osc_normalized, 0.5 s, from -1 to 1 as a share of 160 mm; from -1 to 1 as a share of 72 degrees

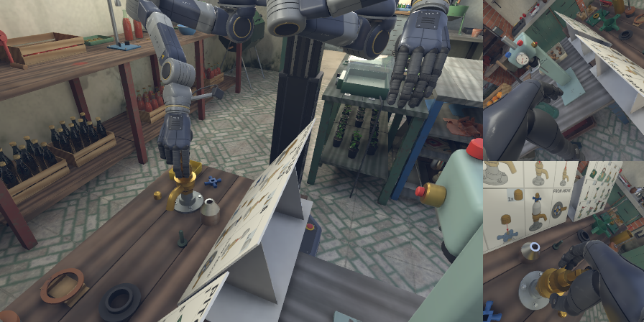R 540 -137 126, -1 0 -100, 90 44 -1, 46, tips 15 16 124, 23 77 125, 6 77 126, -10 40 66, -22 39 59. L 422 293 374, 0 0 -100, -100 0 0, 96, tips 15 12 123, 21 -106 124, 4 -106 125, -13 -107 122, -28 -104 102. Base. Camera 1022 224 546, -76 -32 -56, -41 91 4

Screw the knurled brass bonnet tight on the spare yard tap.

[0.010, 0.000, 0.008, -0.001, -0.010, 0.382, 0.05, 0.000, 0.000, 0.000, 0.000, 0.000, 0.000, 0.000, 0.000, 0.000, 0.000, 0.000, 0.000, 0.000, 0.000, 0.000, 0.001, 0.000, 0.000, 0.000, 0.000, 0.000, -1.00, 0.000, 0.000, 0.000, 0.000, 0.000, 0.000, 0.000, 0.000, 0.000, 0.000, 0.000, 0.000, 0.000, 0.000, 0.000, 0.000, 0.000, 0.000]
